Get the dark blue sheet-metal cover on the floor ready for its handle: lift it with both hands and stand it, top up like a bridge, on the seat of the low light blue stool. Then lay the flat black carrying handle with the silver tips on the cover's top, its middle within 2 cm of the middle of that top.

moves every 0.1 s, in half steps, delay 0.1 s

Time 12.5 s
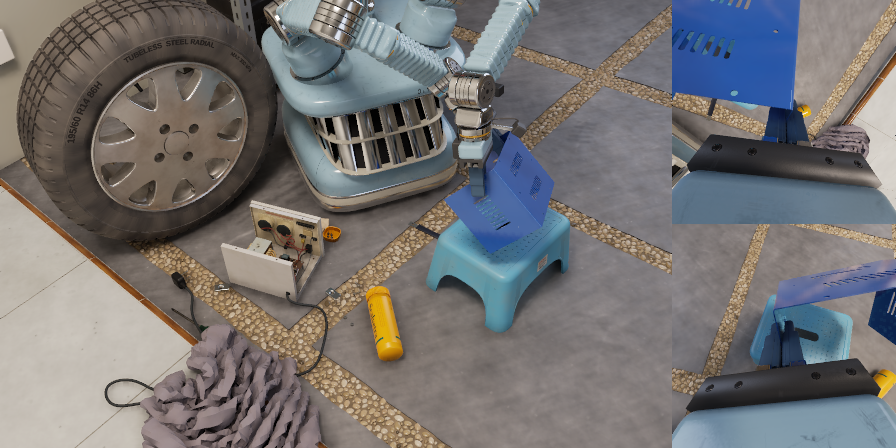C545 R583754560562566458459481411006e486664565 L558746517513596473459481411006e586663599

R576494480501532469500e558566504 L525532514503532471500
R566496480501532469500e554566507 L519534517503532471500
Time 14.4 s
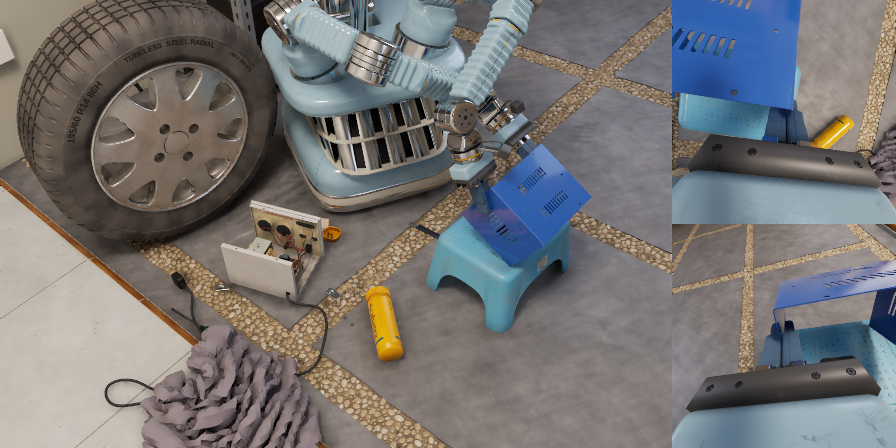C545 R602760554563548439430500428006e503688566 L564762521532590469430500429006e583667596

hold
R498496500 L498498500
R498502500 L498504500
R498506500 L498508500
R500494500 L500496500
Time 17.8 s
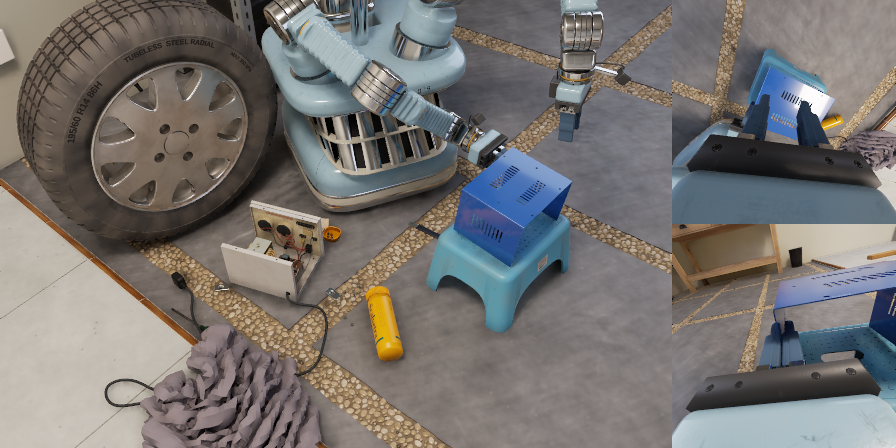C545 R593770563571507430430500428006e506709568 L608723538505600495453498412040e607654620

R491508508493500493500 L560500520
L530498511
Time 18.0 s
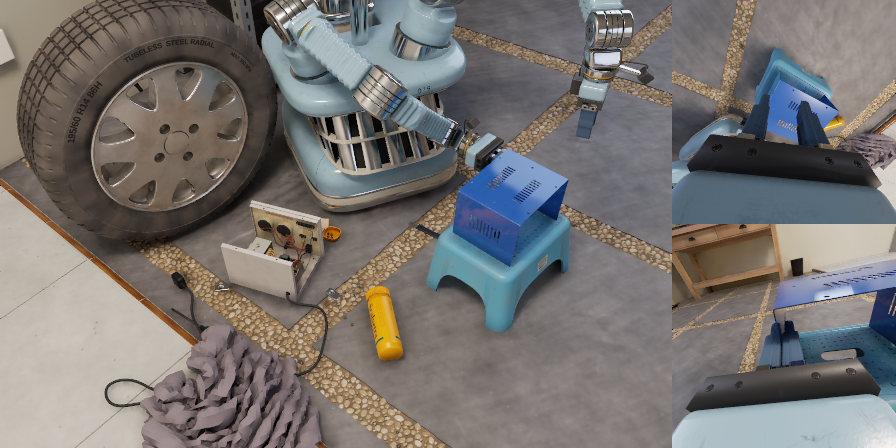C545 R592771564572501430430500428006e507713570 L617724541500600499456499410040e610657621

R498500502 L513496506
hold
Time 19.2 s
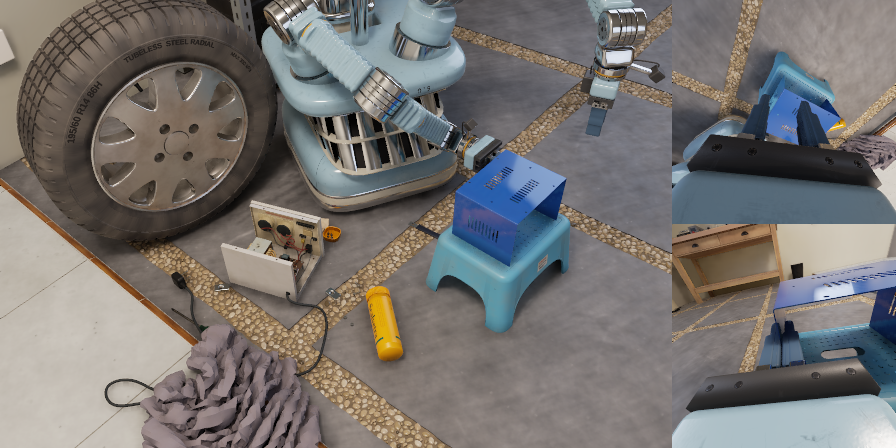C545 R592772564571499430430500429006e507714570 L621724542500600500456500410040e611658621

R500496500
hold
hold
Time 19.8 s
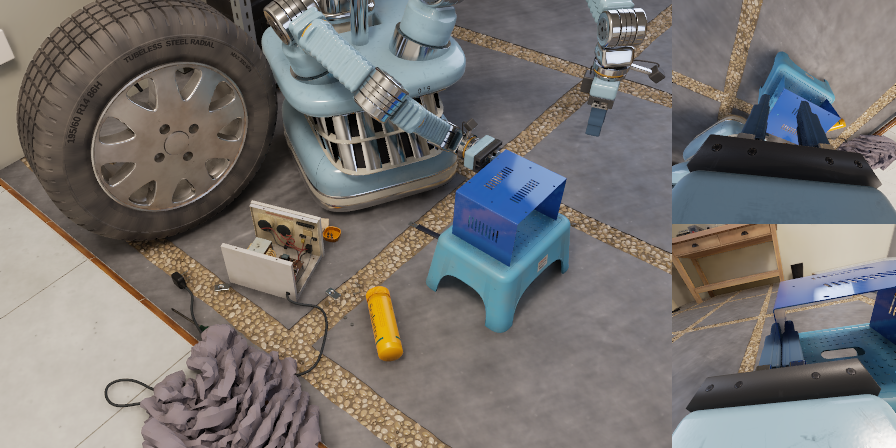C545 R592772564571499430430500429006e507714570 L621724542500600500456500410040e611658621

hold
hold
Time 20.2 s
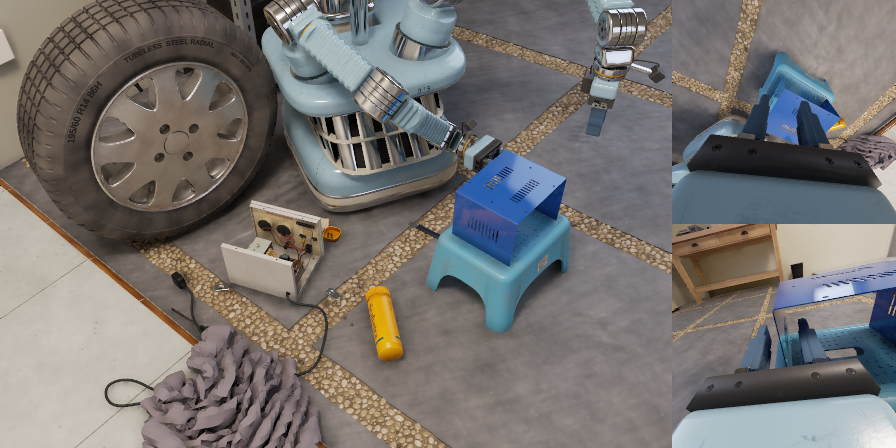C545 R591772564571499430430500429040e507714570 L621724542500600500456500410040e611658621

R493496507
R478492522
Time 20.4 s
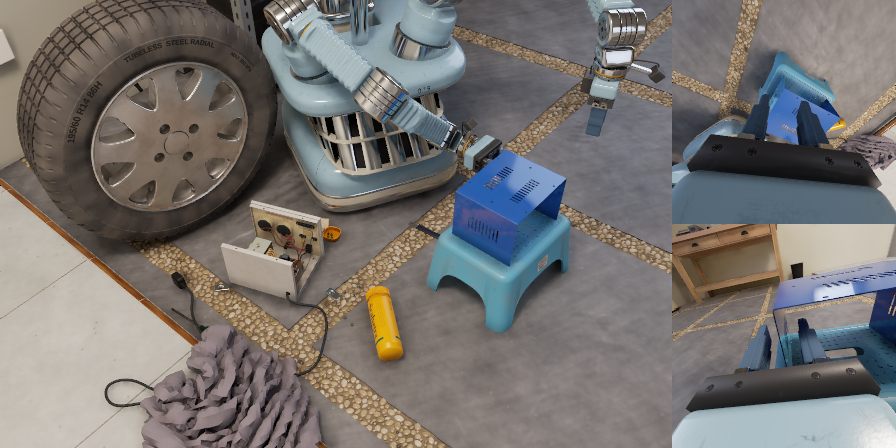C545 R591772564571499430430500429040e507714570 L621724542500600500456500410040e611658621

R456492536
R433492545502500502500
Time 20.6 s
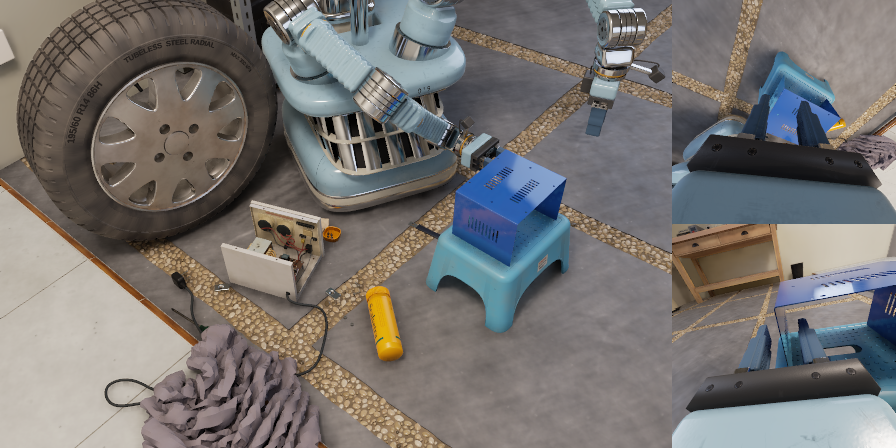C545 R589771567572499430430500428040e507714570 L621724542500600500456500410040e611658621

R419500537505500507500
R417514515515500516500e460478469
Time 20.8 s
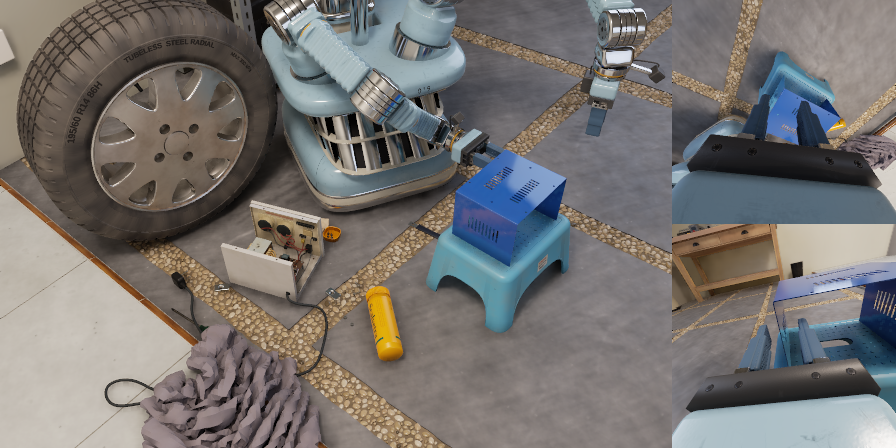C545 R584771570572500430430500428040e505714569 L621724542500600500456500410040e611658621

R426528493523498524500
R436534485528498532500
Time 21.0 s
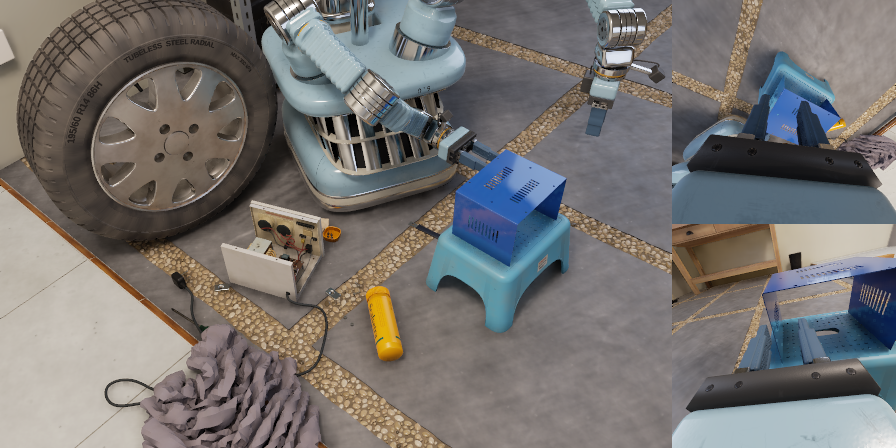C545 R575773572572509431430500428040e502713566 L621724542500600500456500410040e611658621

R441534486528498534500
R447532489528498534500
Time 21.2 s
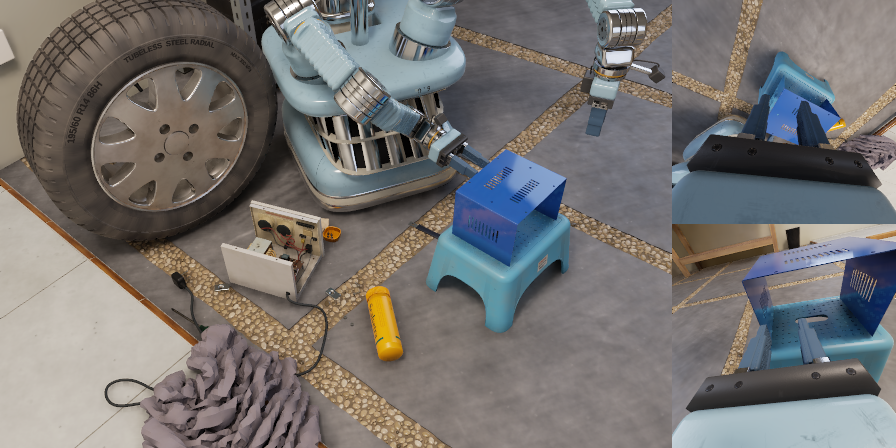C545 R569777571570523433431499427040e497709562 L621724542500600500457500410040e611658621

R448532491528500534500
R450532493528500534500
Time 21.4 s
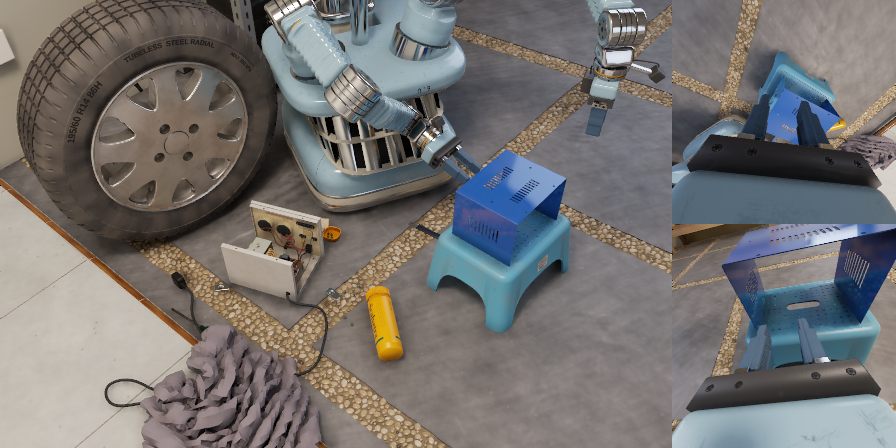C545 R564780570568536436432498427040e492705560 L621724542500600500456500410040e611658621

R448534495530500533500e463452484 Le499502496
R449536499530498533500e465454488
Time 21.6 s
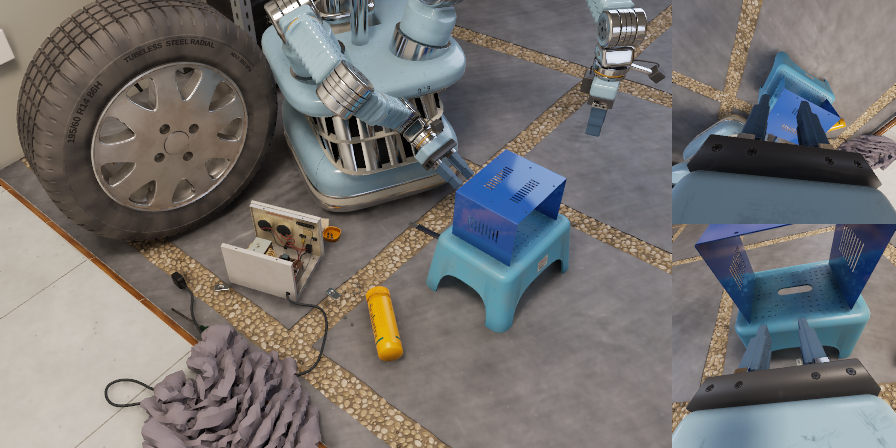C545 R559783569563549440432498427040e487701558 L621724542500600500456500410040e611658621

R447540499530498533500e472456493
R448544503528498534500
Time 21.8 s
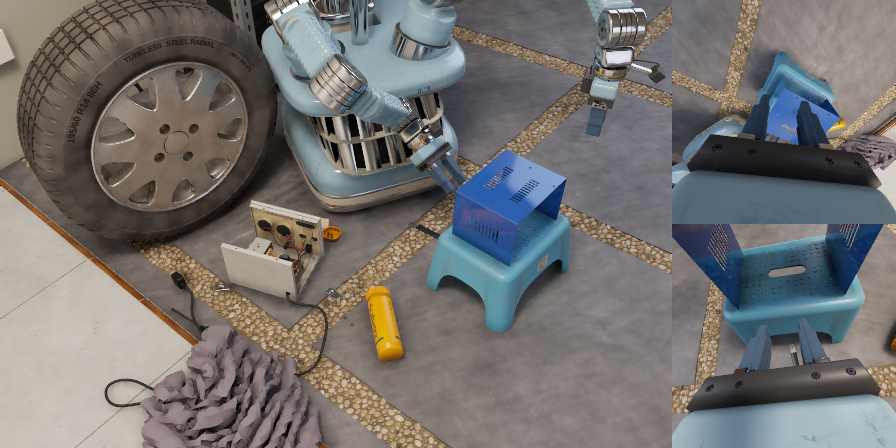C545 R554787569557562446433498426040e484697556 L621724542500600500456500410040e611657621

R450548505528498532500
R453552510528498534500
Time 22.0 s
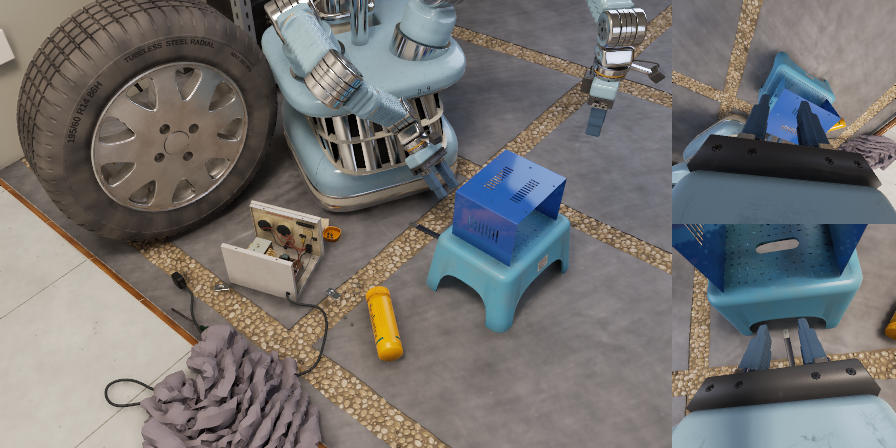C545 R549792569550572453433497426040e482693556 L621724542500600500457500410040e611658621

R458560514530498533500
R463568519530498533500
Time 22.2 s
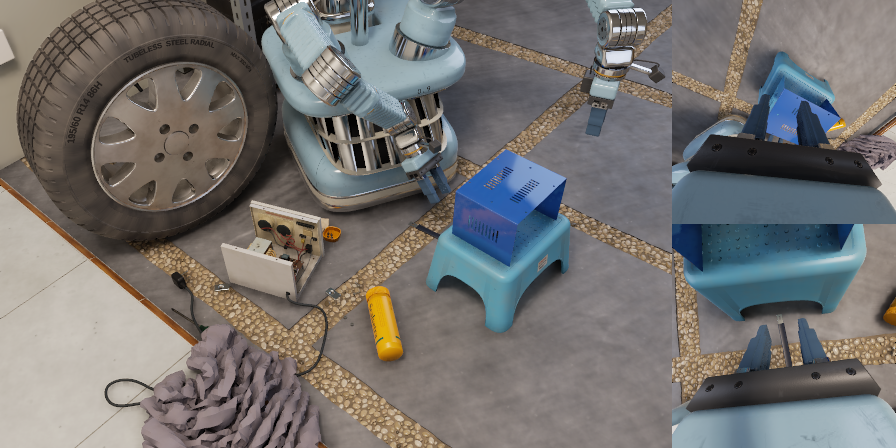C545 R544797570542581460434497425040e481691556 L621724542500600500456500410040e611658621

R472576523530498533500
R479580528528498534500
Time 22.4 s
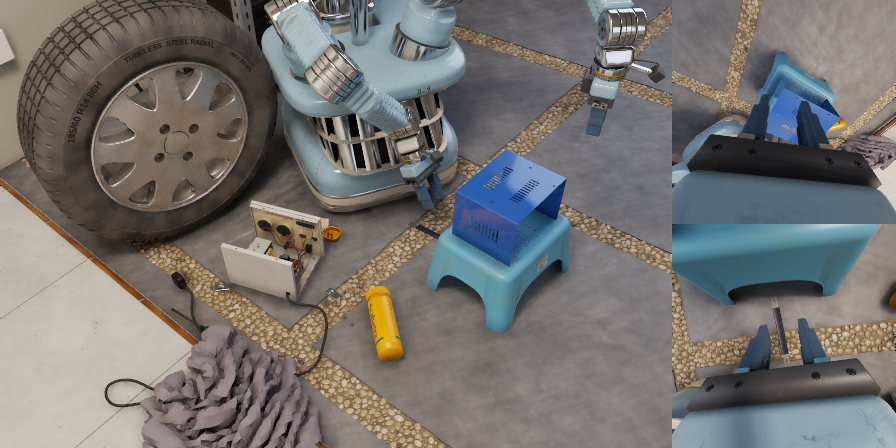C545 R541804572533589469435498424040e482690556 L621724542500600500456500410040e611658621

R489580528528498534500
R493580528530498533500
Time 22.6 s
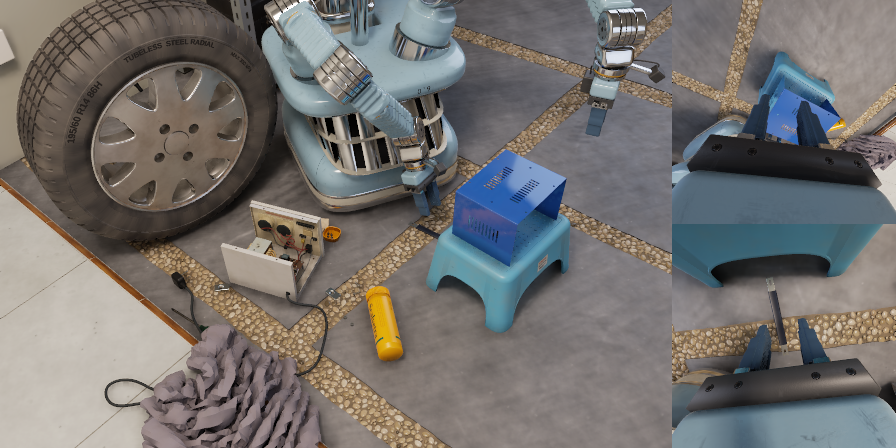C545 R539812575523595478435498424040e487692558 L621724542500600500456500410040e611658621

R496578525528498532500
R500576520525498528500
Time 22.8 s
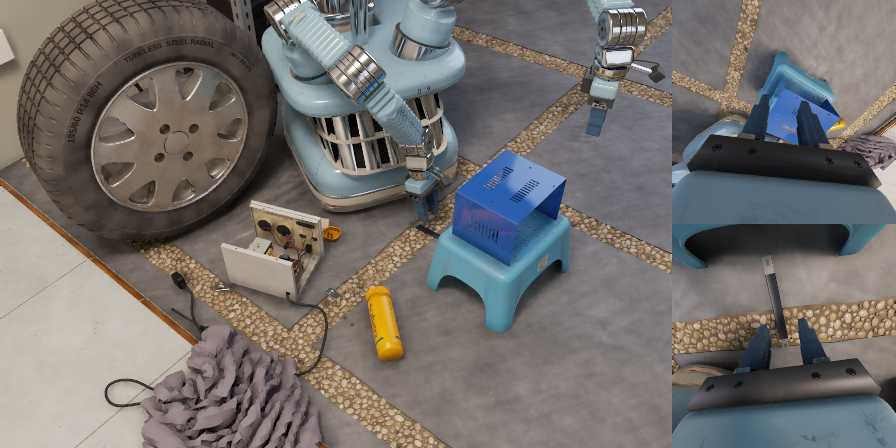C545 R539820577513598488436499423040e494694561 L621724542500600500456500410040e611658621

R501572516520498523500
R502558510513500514500e532554523
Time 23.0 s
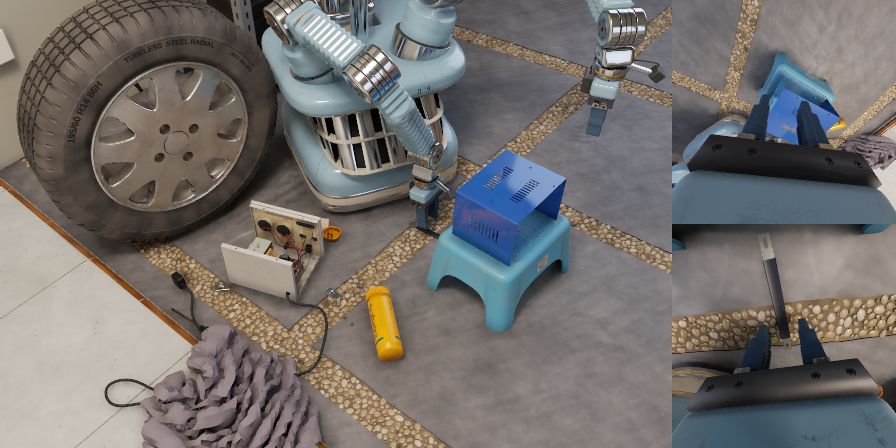C545 R539828579504600496437499422040e502697565 L621724542500600500456500410040e611658621

R501542508
hold
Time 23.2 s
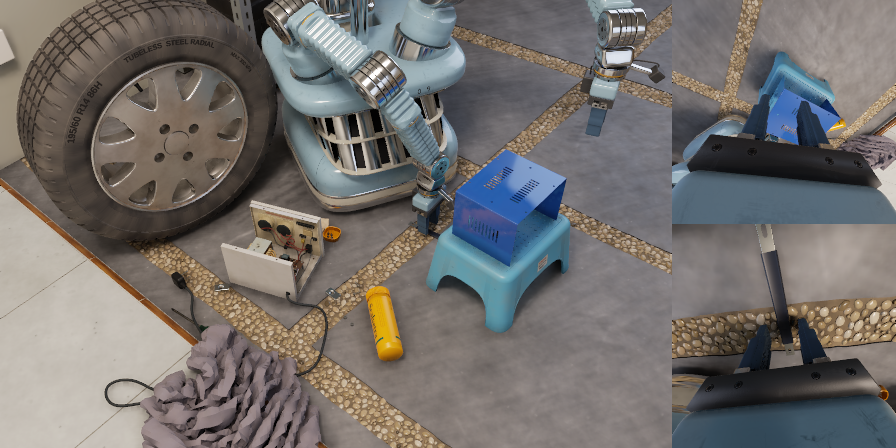C545 R539834580500600500437500422040e505702567 L621724542500600500456500410040e611658621

R498504500
hold
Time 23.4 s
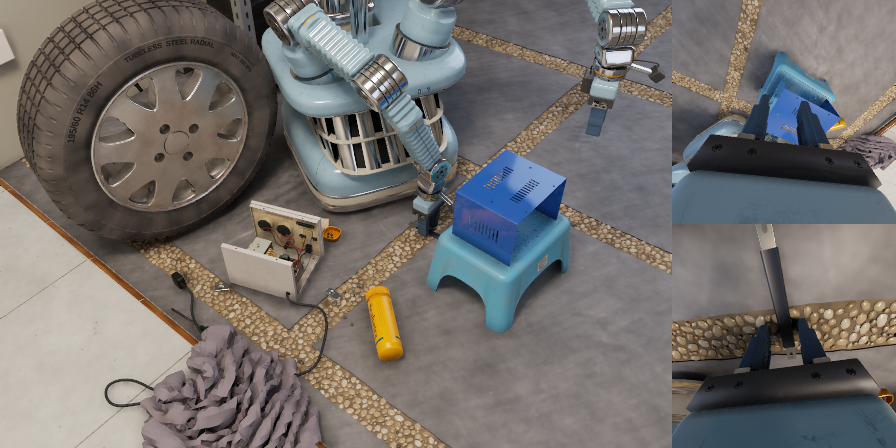C545 R540836580500600500437500422040e506705568 L621724542500600500456500410040e611658621

L498496500
hold
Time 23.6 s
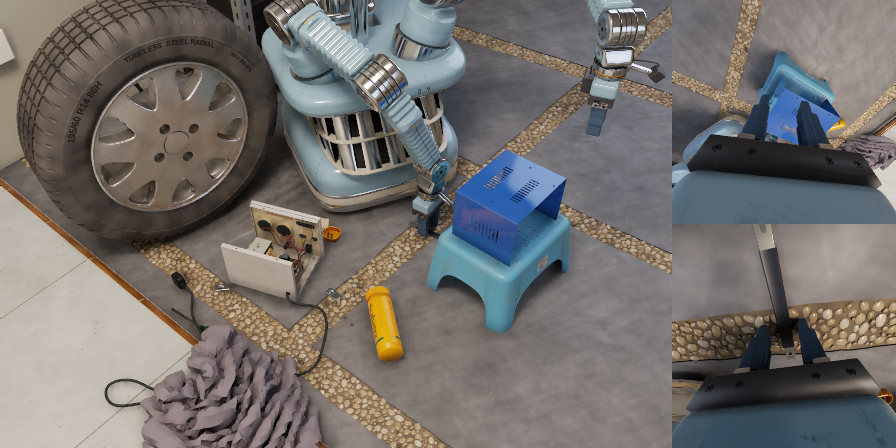C545 R539836580500600500437500422040e506705568 L621724542500600500457500410040e611658621

hold
R500498500
hold
hold
R498498500
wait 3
R500502500
R500506500
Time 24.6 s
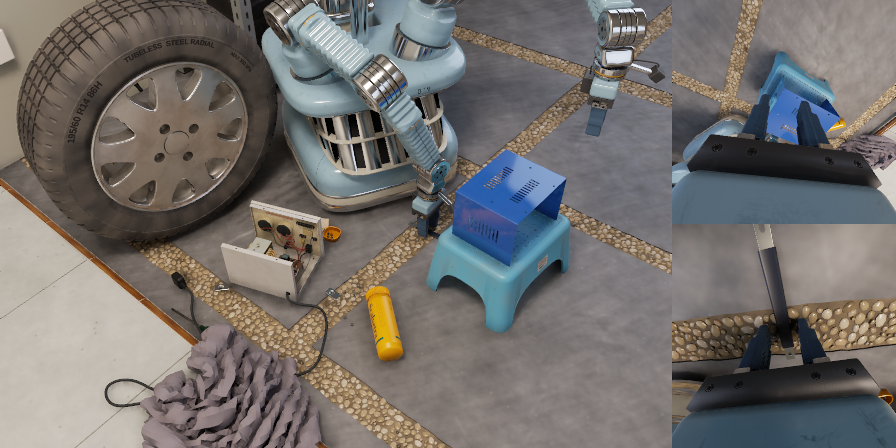C545 R539836580500600500437499422040e506705568 L621724542500600500456500410040e611658621

R500510500
R500510502
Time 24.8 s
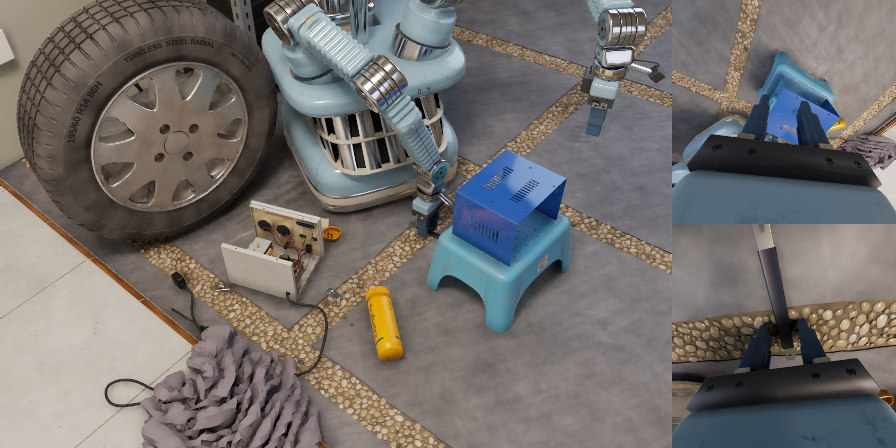C545 R539837580500600499437499422040e506706568 L621724542500600500456500410040e611658621

R500510502
R500498500
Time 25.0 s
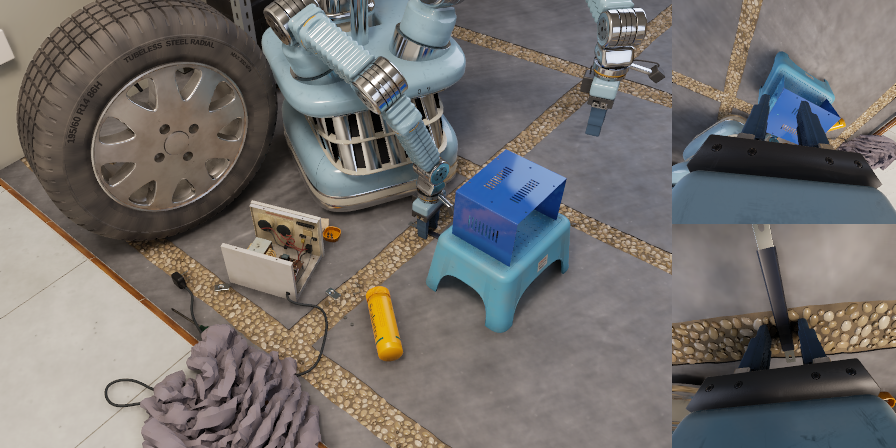C545 R539837580500600500437500422040e506707568 L621724542500600500456500410040e611658621

hold
hold
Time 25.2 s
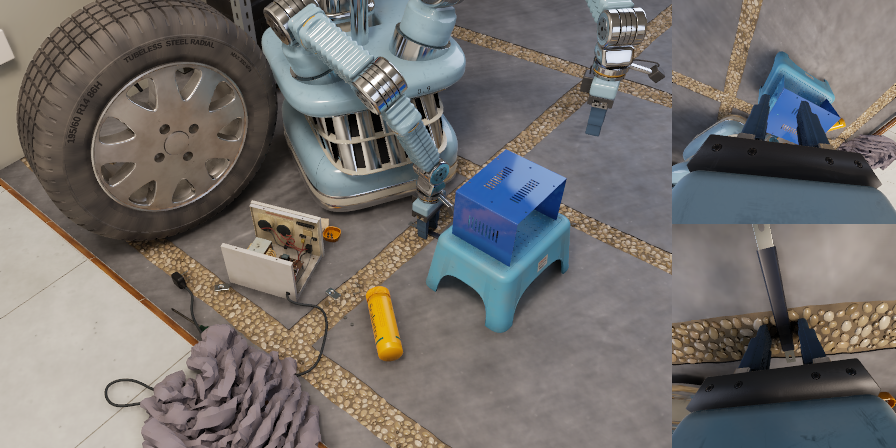C545 R539837580500600500437500422040e506707568 L621724542500600500456500410040e611658621

hold
hold
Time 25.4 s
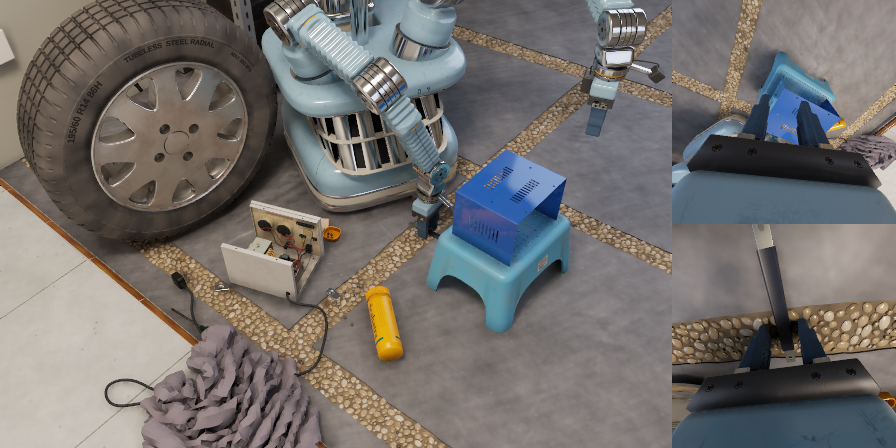C545 R539837580500600500437500422040e506707568 L621724542500600500456500410040e611658621

hold
R500496502
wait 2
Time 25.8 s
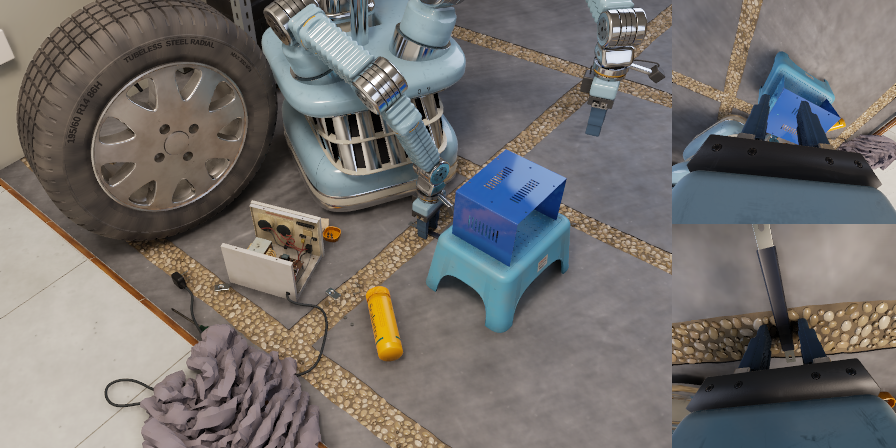C545 R539837580500600500437500422040e506707568 L621724542500600500456500410040e611658621

hold
R500498500500500500460
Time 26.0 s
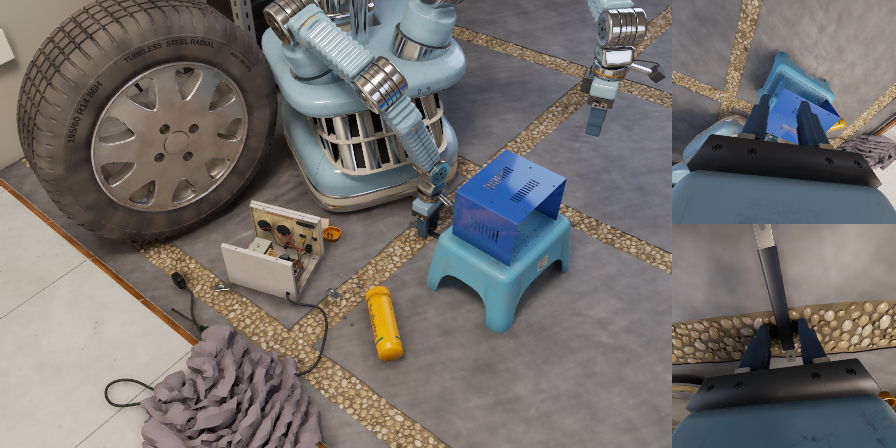C545 R539837580500600500437500422040e506706568 L621724542500600500456500410040e611658621

hold
hold
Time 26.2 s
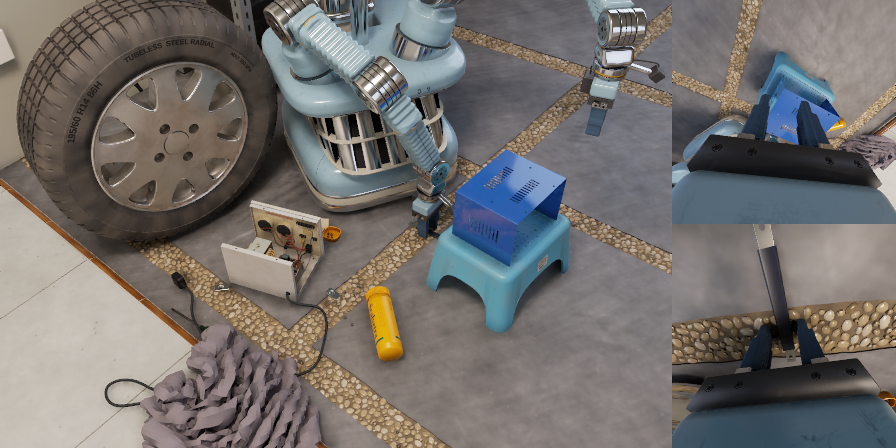C545 R539837580500600500437499422030e506706568 L621724542500600500456500410040e611658621

hold
hold
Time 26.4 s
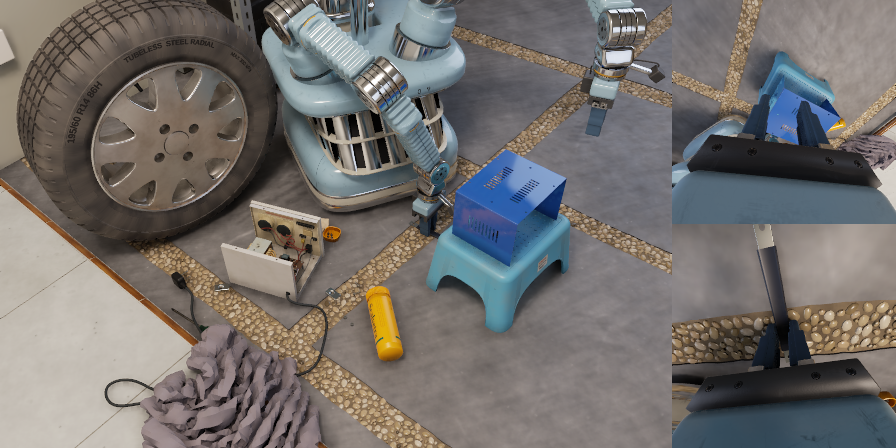C545 R539837580500600500437500422017e506707568 L621724542500600500456500410040e611658621

hold
R495474507500498500500
R490448512500494500500
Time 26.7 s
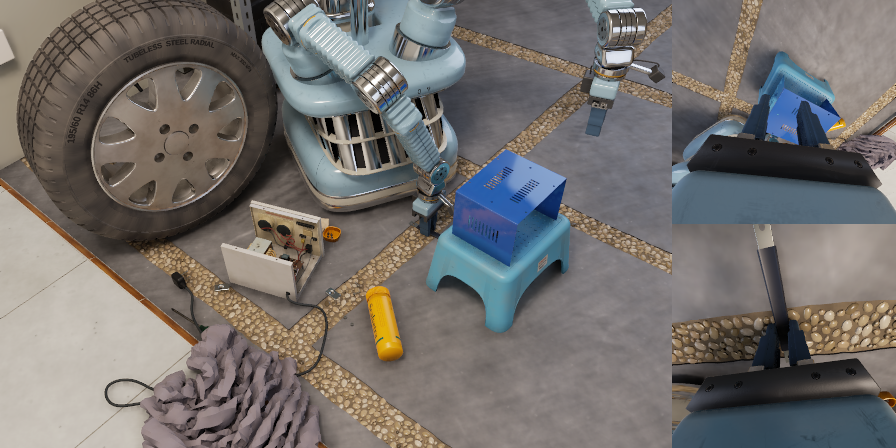C545 R539837580500600500437500422017e506707568 L621724542500600500456500410040e611658621

R487414519500486500500
R487394519500478502500
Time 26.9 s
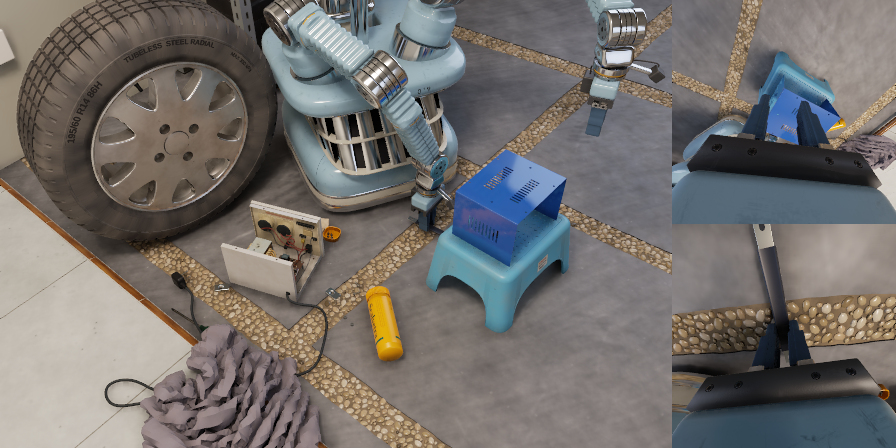C545 R538832581500600499439499421017e506702568 L621724542500600500456500410040e611658621

R491378516501468504500
R494374509501460506500
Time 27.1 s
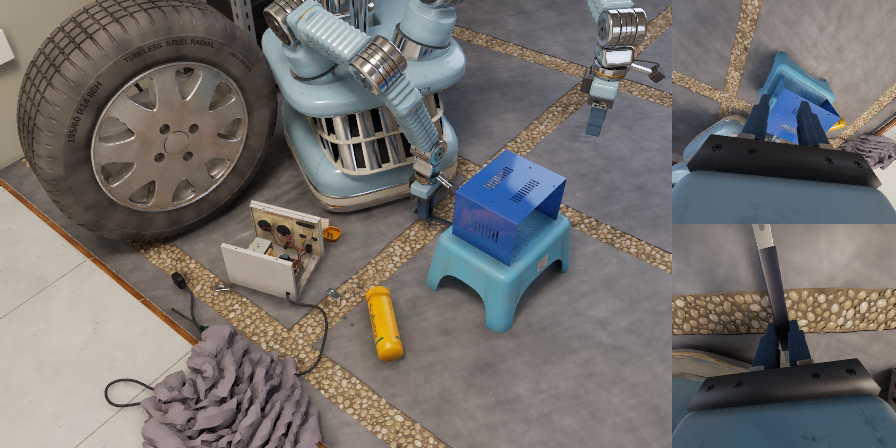C545 R537821583500600499445499416017e506693567 L621724542500600500456500410040e611658621

R500374502501456506500
R503374495501456508500
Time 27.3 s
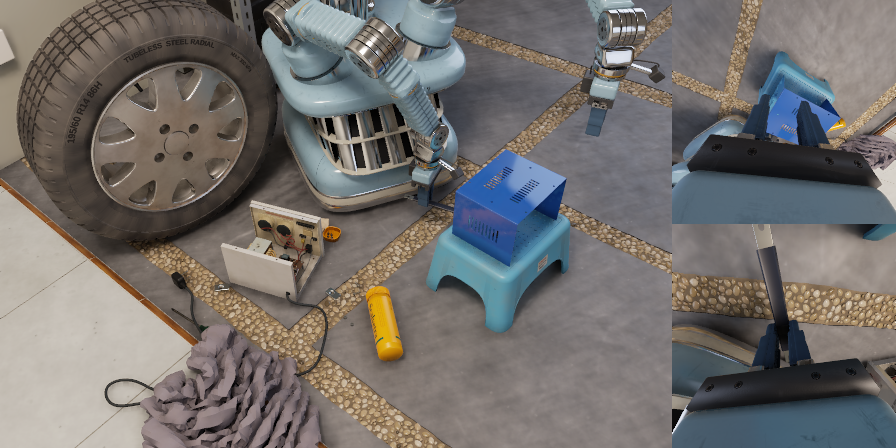C545 R537812584498600499454499411017e504683568 L621724542500600500456500410040e611658621

R510374488501458508500
R515376481501458508500
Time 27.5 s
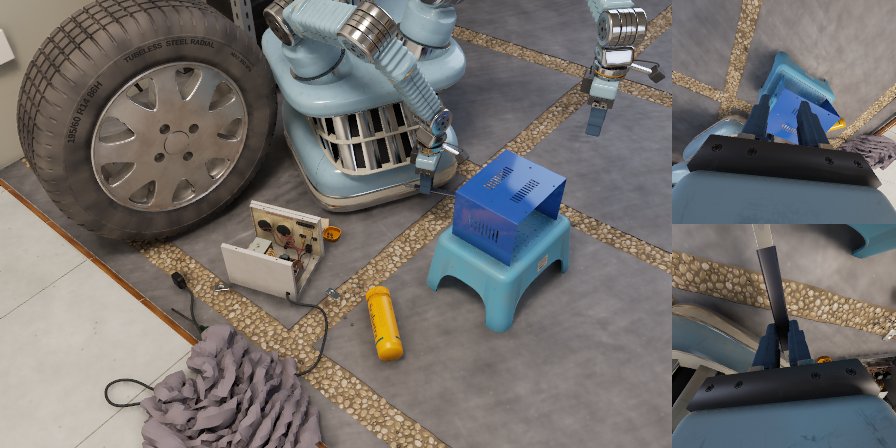C545 R537798583496600499471498404017e500674568 L621724542500600500456500410040e611658621

R521378472501458508500
R525380467503456508500
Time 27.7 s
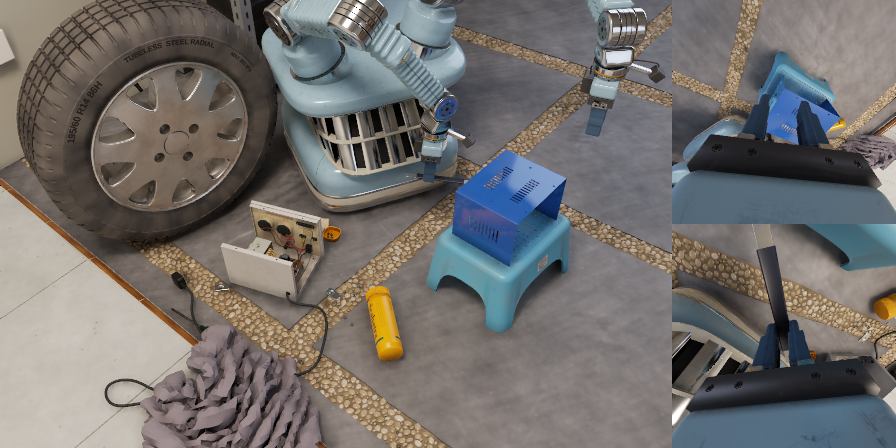C545 R539786581494600498484497401017e495666568 L621724542500600500456500410040e611658621

R531384460503456506500
R536388453504456501500
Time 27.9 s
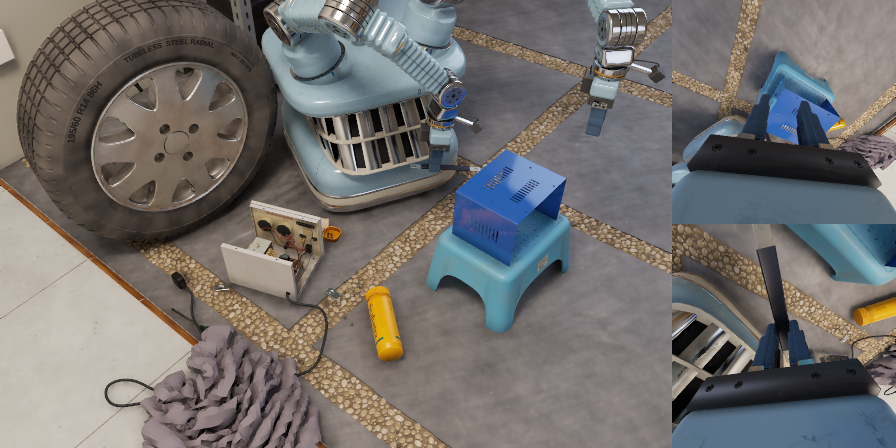C545 R541775578492600498498498400017e491661569 L621724542500600500456500410040e611658621

R543392446504456499500
R548396439506456497500
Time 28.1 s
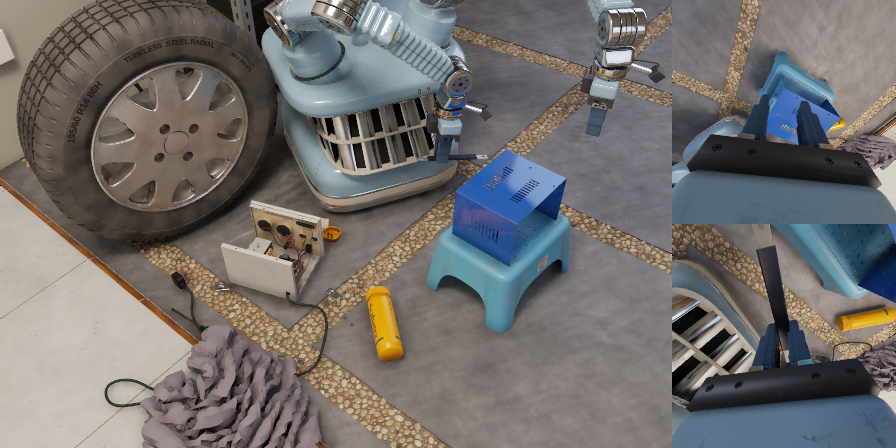C545 R545765573492600498513499401017e487658569 L621724542500600500456500410040e611658621

R555406431505456495500
R560416424505458493500
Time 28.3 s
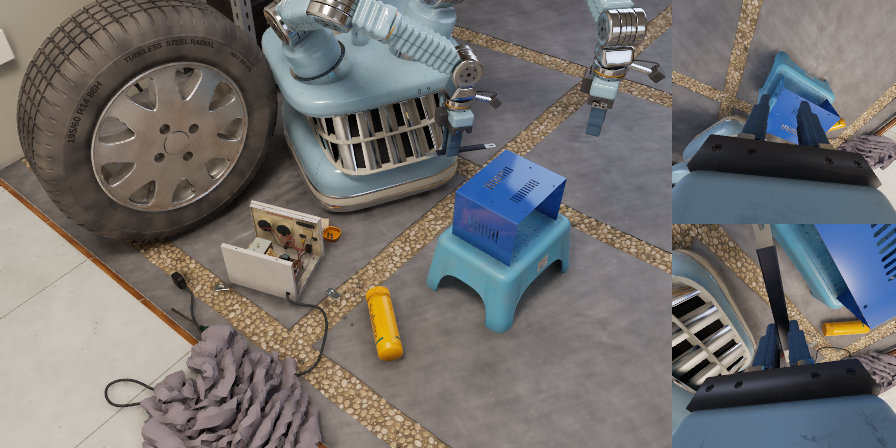C545 R548758569493600498523500403017e485656568 L621724542500600500456500410040e611658621

R565434419503458493500
R572452412503456493500
